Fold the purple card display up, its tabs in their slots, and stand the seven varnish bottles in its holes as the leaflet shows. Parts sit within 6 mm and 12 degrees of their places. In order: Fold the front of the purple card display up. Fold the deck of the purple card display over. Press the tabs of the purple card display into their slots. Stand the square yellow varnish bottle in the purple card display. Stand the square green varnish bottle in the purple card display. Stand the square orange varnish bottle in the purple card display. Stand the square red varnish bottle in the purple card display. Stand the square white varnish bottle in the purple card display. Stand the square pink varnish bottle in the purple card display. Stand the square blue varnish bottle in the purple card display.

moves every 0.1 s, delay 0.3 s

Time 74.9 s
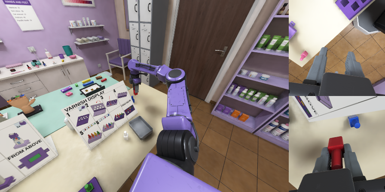C539 R482621420500600501451499587027e538562357 L404578225500600500599500489036e423533144 E438539

R474499436499514500500e517520501
R473505435499513500500e512522502
R473507434499513500500e504518503
R473507434499513500500e499513503
R474507434499513500500
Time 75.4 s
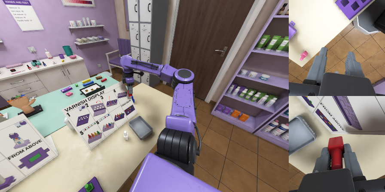C539 R473612398500600501470499595027e545561355 L404578225500600500599500489036e423533144 E438539

R474507434499512500500
R473508433499512500500
R473508433499512500500
R473509433499513500500e476476499
R473508433499513501500e471473497
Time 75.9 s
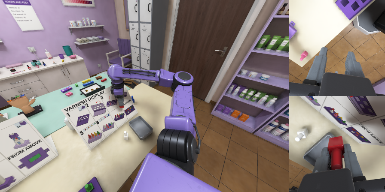C539 R461615370500600501488499599027e545565356 L404579225500600500599500489036e423533144 E438539

R473508433499512501500e466471495
R473508434499512501500e461468491
R473509433499512501500e456465486
R473509433499513500500e452466482
R473508433499513500500
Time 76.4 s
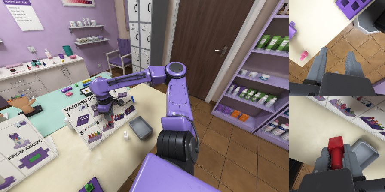C539 R450618343500600501507499600027e534553355 L404579225500600500599500489036e423533144 E438539

R473508434499513501500
R473508433499512501500e447477472
R474508433499512501500e447482469
R473508433498512501500e447486465
R473508433499512501500e449489461
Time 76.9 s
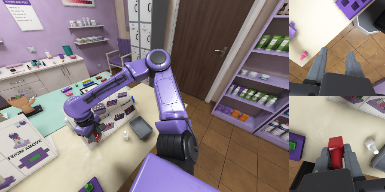C539 R439622315500600501525499597027e513539347 L404578225500600500599500489036e423533144 E438539

R473508433499512500500e450492457
R473508433499513500500e453495454
R473509433499513501500e455499451
R473509433499513501500e459502450
R473511433499512501500e461507448
